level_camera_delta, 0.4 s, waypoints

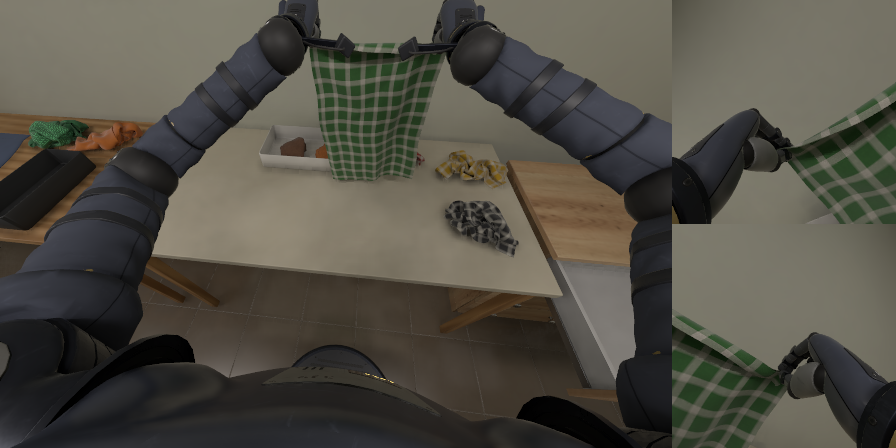R 224 180 619, 9 65 76, 7 -76 64, 0, tips 12 48 120, 17 61 125, 4 59 125, -13 53 121, -27 55 109. L -49 180 649, 9 65 76, -7 76 -65, 0, tips 13 -43 124, 22 -50 126, 4 -49 126, -13 -47 122, -28 -49 110. Base. Head 8 55. Camera 1468, 0 82 57, 100 0 0

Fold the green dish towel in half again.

R498540479497500501500t508525485i503478491m501489495r500500500l500500500 L497541480497500501500t508462478i497523488m501514492r500500500l500500500 B500500500
